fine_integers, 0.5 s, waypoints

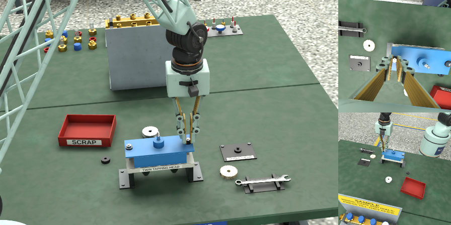R 43 -699 154, 0 0 -100, 65 76 0, 12. Base. Camera -879 233 1137, 60 -56 -57, -69 -72 -3
4264,-69865,15441,-10814,-29471,12,1158,0,0,0

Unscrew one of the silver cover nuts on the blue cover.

4268,-69857,15443,50,-31406,-68,0,-13,-10,-1
